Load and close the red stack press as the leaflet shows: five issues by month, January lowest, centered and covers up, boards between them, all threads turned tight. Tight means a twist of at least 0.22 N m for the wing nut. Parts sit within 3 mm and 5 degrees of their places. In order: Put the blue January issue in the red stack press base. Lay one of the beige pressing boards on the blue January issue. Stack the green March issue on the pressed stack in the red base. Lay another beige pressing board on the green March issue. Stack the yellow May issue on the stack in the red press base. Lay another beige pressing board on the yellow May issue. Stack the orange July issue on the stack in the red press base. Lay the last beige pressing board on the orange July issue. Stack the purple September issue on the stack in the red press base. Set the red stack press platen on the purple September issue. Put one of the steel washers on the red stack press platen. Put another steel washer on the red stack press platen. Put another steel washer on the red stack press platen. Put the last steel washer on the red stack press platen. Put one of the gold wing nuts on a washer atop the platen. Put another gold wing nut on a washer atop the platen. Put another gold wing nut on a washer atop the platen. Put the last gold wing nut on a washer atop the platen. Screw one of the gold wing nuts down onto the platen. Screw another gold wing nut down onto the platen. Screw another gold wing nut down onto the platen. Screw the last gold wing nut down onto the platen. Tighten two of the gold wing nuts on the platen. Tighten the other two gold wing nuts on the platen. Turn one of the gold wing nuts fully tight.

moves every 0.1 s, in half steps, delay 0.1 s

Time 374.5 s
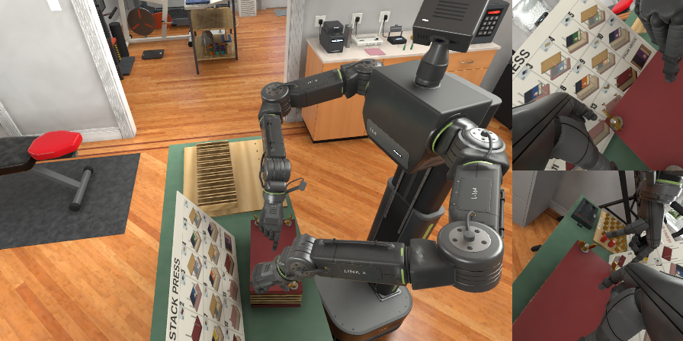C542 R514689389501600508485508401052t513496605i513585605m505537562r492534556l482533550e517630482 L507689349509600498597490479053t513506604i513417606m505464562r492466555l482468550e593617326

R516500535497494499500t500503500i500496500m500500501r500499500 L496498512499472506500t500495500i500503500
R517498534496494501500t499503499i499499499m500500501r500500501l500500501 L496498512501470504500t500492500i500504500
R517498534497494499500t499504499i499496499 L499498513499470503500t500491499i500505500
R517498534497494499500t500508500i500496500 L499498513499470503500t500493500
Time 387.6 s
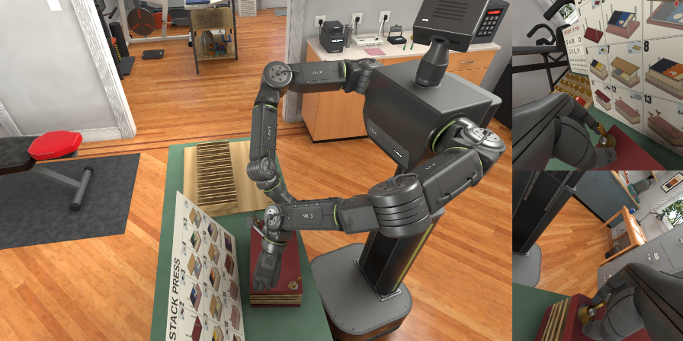C542 R525697409494599487591500459012t510522605i513556606m505536563r492534555l482533550e516612481 L501697355490599504532500595012t515478605i512443606m505464563r492466555l482468550e568610347

R500498500510560493500t504502500 L498498501495560489500t496498499i501503499e531526463
R500498500509560492500i498499500 L499498503493560490500i501504500e534526464
R500498500509560492500t503505499i499498499m500500499 L499498503493560493500t497497499i501502500
R500498500508560490500t503509498i501493498m500500498r500500499l500500499 L499500503494562494500t498493499i501506499m500500499l500500499
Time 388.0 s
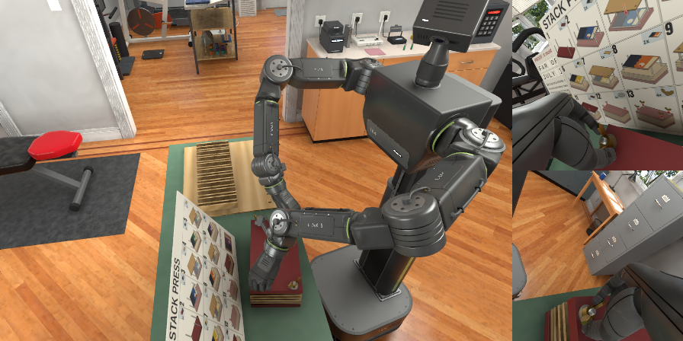C542 R525697408496600496571500430012t511522605i513556605m505536563r492534555l482533550e516608482 L501697354498600502563500578012t514478605i512443605m505464563r492466555l482468550e574614340

R499498503506560491500t503513497i502490497m500500497r500500497l500500498 L499498503495562496500t499489497i502510497m500500497r500500497l500500498
R499498503504560495500 L499498503499560498500t499491498i502509498e530510473
R499498503501560497500i501490498m500500497l501500498 L501498502500560500500t498494499i501506499m500500497l501500498
R501498502500560500500t504508498i500492498m500500497r500500498l501501498 L502498503501560502500t497497499i501504499m500500497r500500498l500500498
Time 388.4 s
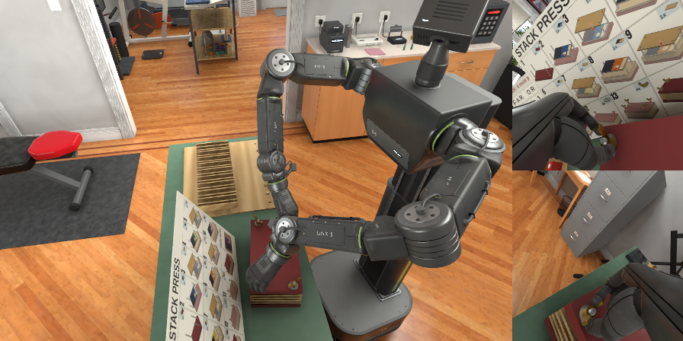C542 R525697408500600500542500409006t509527604i514553604m505537560r492534553l482533548e517602482 L501697354501600500586499551008t517475604i512445605m505464560r492466553l482467548e579615336

R502498503500558500500t504507498i499494498r500500498 L501498504501558502500t495498499i501504499r500500498
R502496503500546500500t505505499i499496499m500500497r500500498l500500498 L500498507500546500500i501503499l500499499
R499498506500488500500i499498499r500500498l500500498 L501498504500488500500t491500500r499500500
Rt506505500i499497500r500501498 Lm500500501
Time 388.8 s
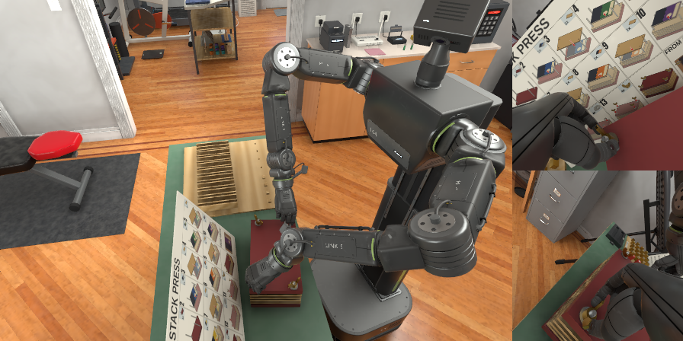C542 R525697408500600500514500401006t506526603i514553605m505537556r492534551l483533546e519596478 L501697354500600500597500524007t522473603i512443605m505464558r492466551l482467547e583615332

Rl500501499 Lr500500501l500500501
Ri500496499 Lr500500501
Rt504505499i500494498
R500500500500506500500t505503500i500495499m500500501r500501501l500500501 Lt495497499i501507499
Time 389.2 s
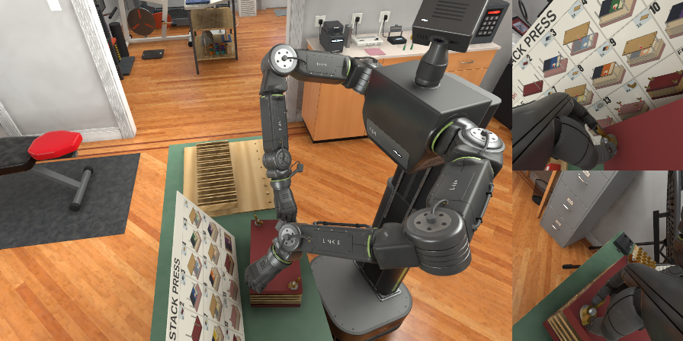C542 R525697409500600500527500404006t509527604i514554605m505537555r492534549l482534544e518598480 L501696354500600500593500536008t519474604i512443605m506464558r492466552l482467547e582616332

R498500501498524501500t504502500i499497500r500500502 Lt495493498i502510498m500499498r500499499l500499498
R500498500498540501500t504501500i499498500m500500502l500500502 Lm500500497r500500498
R498498501498546501500m500500503r500499502l500499502e507484486 Lt494494499
R498500504500544500500t506499500i499500499r500500502l500499502 Lt494496499i502508498m500500498r500500498l500499498
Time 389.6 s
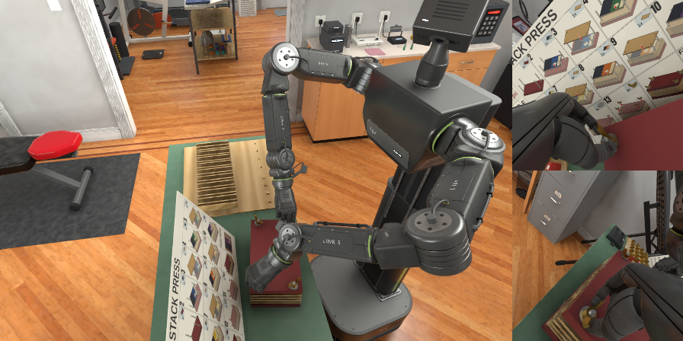C542 R525697408500600499513499401007t506526604i514553606m505537557r492535551l482534546e519596479 L501696354500600500593500537006t520472604i512443605m506463556r492465551l482466546e582616332

R496500505501540502500t508499500m500500503l500499502 Lt493498500i501507499
R494500506501534502500i498502500r500500502e501500497 Lt492499500i501506499m500499500r500499499l501500500
R499500503500500500500e498504501 L499498503500500500500t492500500i501505499m500500501r500500501
Rm500500501l500500501e498504501 Lt492499500m500500502l501501502
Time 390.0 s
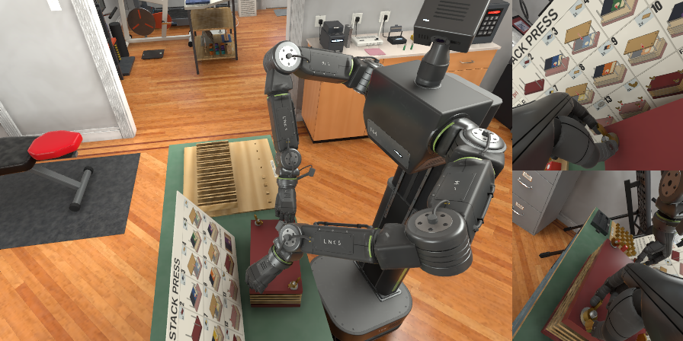C542 R525697408500600500492500400006t502526602i515553605m505536560r492534553l482533548e520594477 L501696354500600500593500537007t521473604i512442606m506463555r492465549l482465545e582616333

Lm500500502r500500502
Lt492499499m500500502
hold
Lt492500499
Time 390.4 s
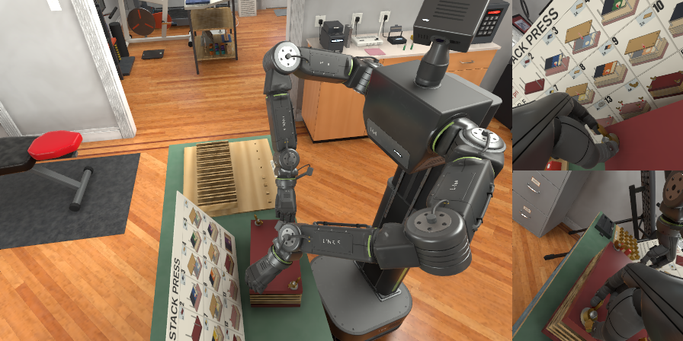C542 R525697408501600500499500400007t503525603i515553605m505536561r492534554l482533549e520595477 L501696354500600500593500538008t521474604i512443605m506463557r492465551l482466546e582616333

Rr500500501 L502500506500504500500t492499500m500500501l500500501
L501500509498508501500t492496499i501508498l500501500
L502500511498510501500t493493499i502511498m500500498r500500498l500500499
Rm500500501 Ll500500498
Li502510498
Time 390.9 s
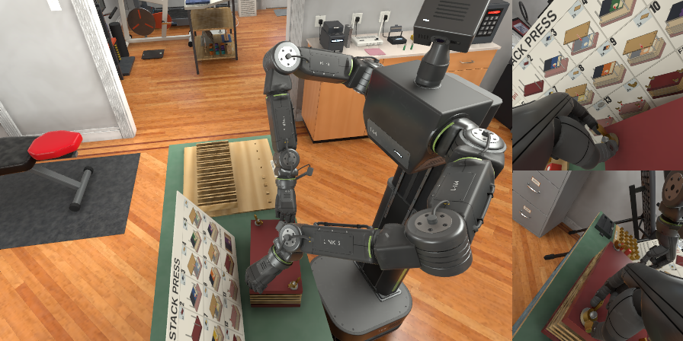C542 R525697408500600500499500400007t502525603i515552605m505536561r492534555l482533549e520595477 L501696354500600499594500535006t521472604i512444605m506463557r492465550l482467546e582616333

Rt510499502 Lt492497499i501507498m500499498r500499498l500499498
Lt492499500i501506499m500499499r500499499l500499499
Lt492501500i501504499m500500501r500500501l500500501
R499498506498500501500t509499501i499503500 L499500510502500499500t494501500
R499498506498488501500l501500501 L499502510503490501500t494502500i501503499r500501502
R497498507500474500500t509497501i499504500r500500501 L498500511503476501500t493505501i501500500m499499503r500502503l500500501
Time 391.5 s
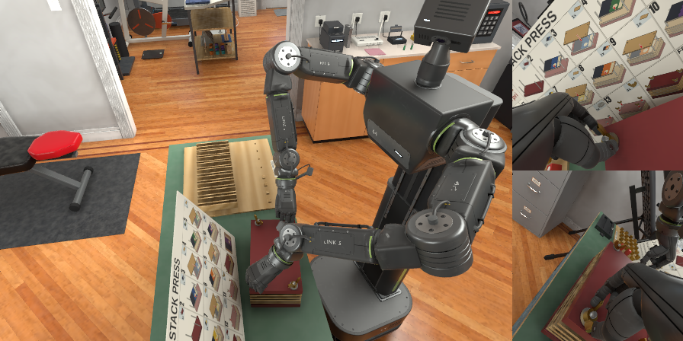C542 R525697408500600499500499400007t502525603i515553605m505536562r492534555l482533549e520595478 L501696354500600499593500536007t522473604i512444605m506463556r492465550l482466545e582616332

R495496508500454500500i498505501m500500501 L499500513503456501500t493506501i500499500m499500504r500502503l500500501
R493492507498438501500t508496501 L500496514504440502500t492506501i500498500r500502503l500500501
R490484507498432501500t507496501i498504501 L502486513505436504500t492505500m500500502r500500502l500500501e472504523
R480474506498432504500t506498501 L512476511505438504500t496502500i501500500m500500502l500500501e478494517
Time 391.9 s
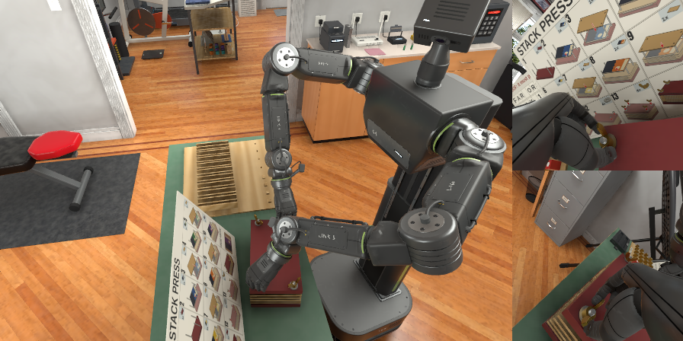C542 R525696409500600499527499404012t511522604i514557606m505536562r492534555l483533550e519596479 L501696355499600501580500560013t514478605i512442605m505463560r492467553l482466547e580618334

R456468505496432505500t504499501i498501500 L538468511504444507500t499500500i501502500r500499502l501501503
R426466503491428508500t500502500i499496499e487548520 L571468511505448508500t501498500i501504500m500500502e518484484
R393470505489422512500t499507499i500489498m500500499r500500499e482578516 L600472511505450508500t501492499i500506499m500500501r500499501e529466479
R382482510489422512500t498510497i501487497m500500497r499500497l500500498 L610480512505452508500t501486497i501512497m500500498r500500498l500500498e523448485
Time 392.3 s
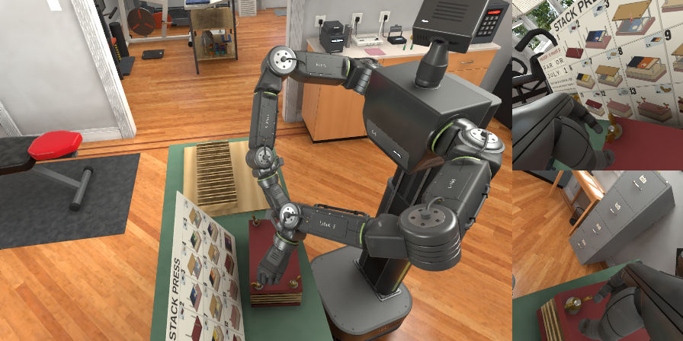C542 R516691409498600495565498424014t515521605i512559606m505536563r492534555l483533550e518600481 L508691357494600504556500583013t512479604i513443605m505463562r492467555l482467549e580616335

R396490513490436511500t500511497i502488497 L600486511503460505500t500501500i499500500m500500501r499500500l500500501e516450492
R426492510493452507500t499497501i499503501m500500501r500500501l500500501 L579490508502470503500t500504501l500500501e507458500
R461494506496472505500i499507502m500500502r500500502 L551494505501482502500m500500502r500500501
R485496503t499493502
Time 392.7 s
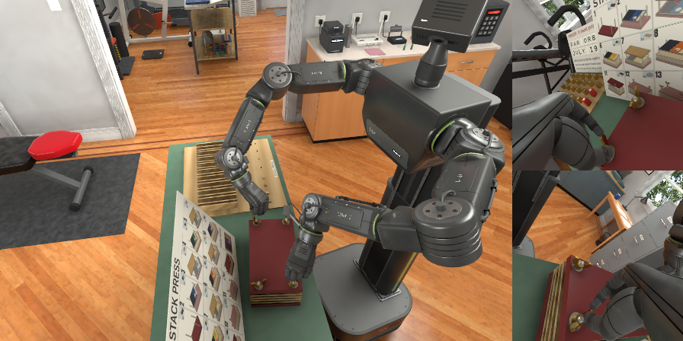C542 R499689410495599489588499452003t513528603i513550604m505536561r492534554l482533549e516612479 L523689358488599504537500593008t513476604i513445605m505463562r491467555l482467550e584608332

hold
L503498501
hold
hold
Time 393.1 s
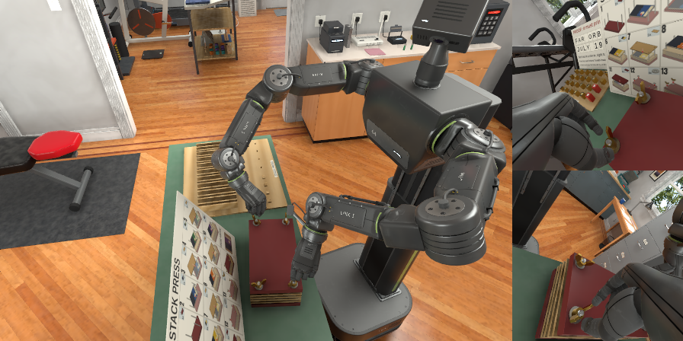C542 R498689410495599488589499455010t513524605i513555605m505536562r492534555l482533550e517614478 L525689358488599504535500594010t513477605i512444605m505463562r492466555l482467550e584607332

R506504501 L501502497500498500500
R512512497500498500500 L501510490499498498500
R517522496 L501520483499496498500
R516530495 L501528483
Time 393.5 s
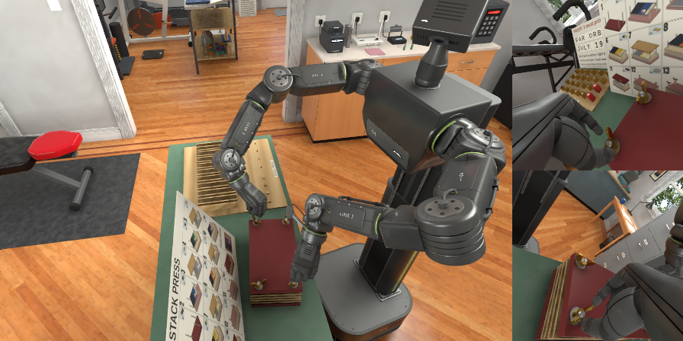C542 R499691410495599488589499455010t513524605i513555605m505536562r492534555l482533550e517614477 L525690357489599504534500594010t513477605i512444605m505463562r492466555l482467550e584607332

R512532497e501530494 L500532488e496514501
R509528499e501532497 L501530494e492516503
R507524503501498502500e501532497 L502522499
Re502518499
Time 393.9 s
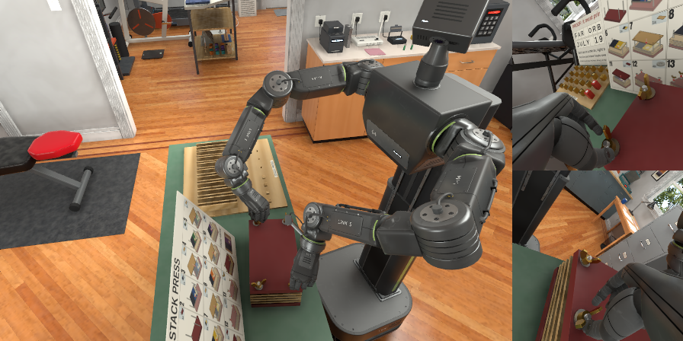C542 R500696408495599488590500456011t510523604i513555605m505536562r492534555l482533550e517618476 L525696355489599504533500594011t513477605i512444605m505463562r492466555l482467550e583610332

Rt504501500
Rt505501500 L502498503500500500500
hold
R502500503t506502500 L501498502
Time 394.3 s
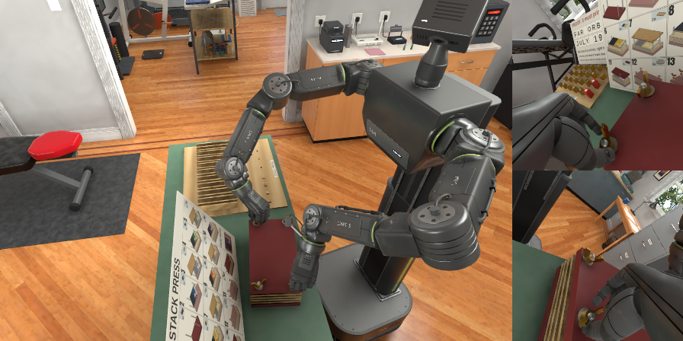C542 R500697409494599489590500456012t510522605i513555605m505536562r492534555l482533550e517620477 L525697355489599504533500594011t513477605i512444605m505463562r492466555l482467550e583611332

Lt499499499
Rt506502500
Rt506503500
Lt499499500
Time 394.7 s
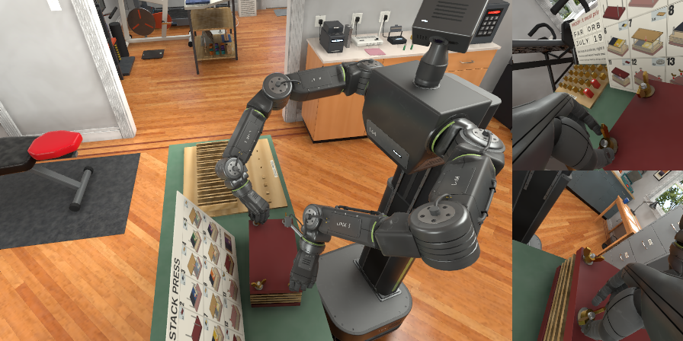C542 R500697409494599489590500456011t512522605i513555605m505536562r492534555l482533550e517620476 L525697355489599504533500594011t513477604i512444605m505463562r492466555l482467550e583611332

Re500526512
Rt505503499e500542519
Re502560525
Re505562523
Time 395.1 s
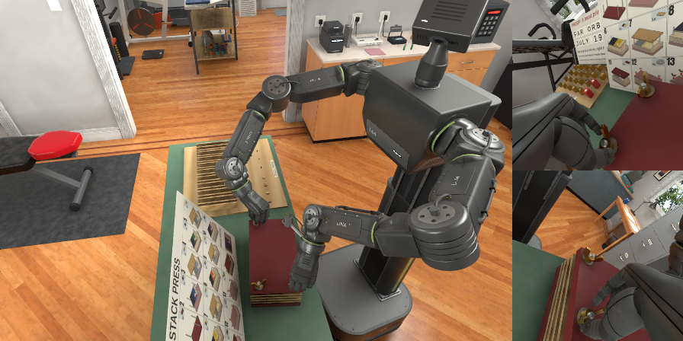C542 R500697408494599489590500457012t513522605i513555605m505536562r492534555l482533550e517623478 L524697355489599504533500594011t513477604i512444605m505463562r492466555l482467550e583611332

Re508564516
Rt504504499e512566511
R503498505500502500500e514566507
R503500505502514499500e512552514 L504498502498512497500
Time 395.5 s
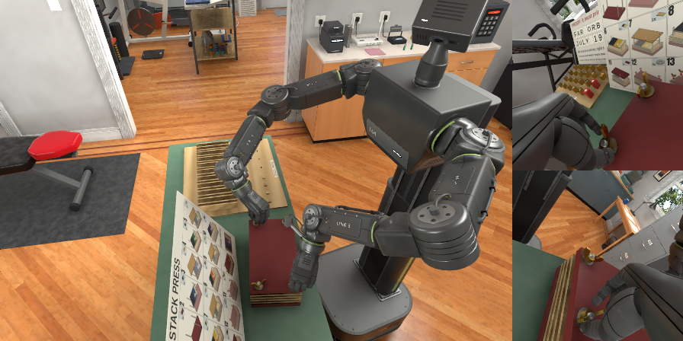C542 R500697408494599489590500457011t513522604i513555605m505536562r492534555l482533550e518633482 L524697355489599504533500594011t513477604i512444605m505463562r492466555l482467550e583611332

R505500504505534497500t504505500 L502498503496532493500t499498500
R505498504508550495500 L502498503496548491500
R505498504509558492500 L501498502493556490500
R504498502508560490500 L503498501493560490500e527502483
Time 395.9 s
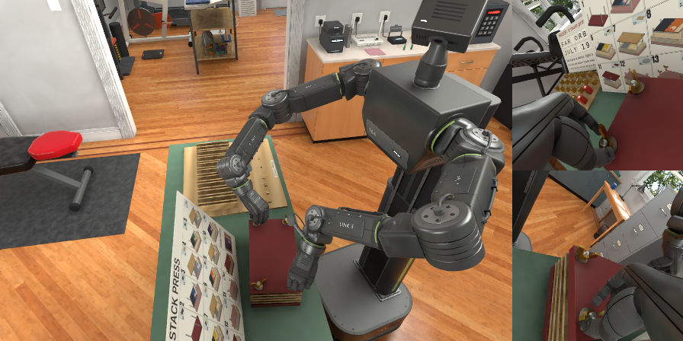C542 R500697409495600493580500440010t513523605i513555605m505536562r492534555l482533550e519639486 L524697355494600503550500587010t514477605i512444605m505463562r492466555l482467550e584610331

R504498502508560490500t503504499 L503498501492560491500t497499500e535518477
R503498501506560491500t503503499 L503498501494560494500e549526468
R506498501505560492500 L503498501496560498500e556532466
R506498501502562496500t503502499 L504498499499562498500e557536467
